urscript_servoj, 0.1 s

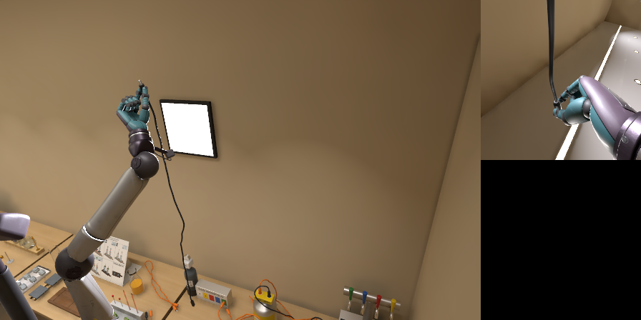R joints 73 0 31 46 122 57 165, 387 -86 2167, 47 -12 87, 25 97 0, 2, tips 15 35 125, 16 59 126, 7 45 63, -10 44 55, -22 42 50. Torso joints 985. Base. Camera -303 -746 2353, 80 41 -44, 42 -91 -8
servoj([1.2750, 0.0028, 0.5462, 0.7949, 2.1314, 1.0032, 2.8795])
rq_move(250)
set_thumb([0.015, 0.035, 0.125])
set_index([0.016, 0.059, 0.126])
set_middle([0.007, 0.045, 0.063])
set_ring([-0.010, 0.044, 0.055])
set_little([-0.022, 0.042, 0.050])
set_torso([0.985])
set_base([0.000, 0.000, 0.0000])

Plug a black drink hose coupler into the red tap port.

rq_move(255)
set_thumb([0.019, 0.067, 0.111])
set_index([0.021, 0.028, 0.111])
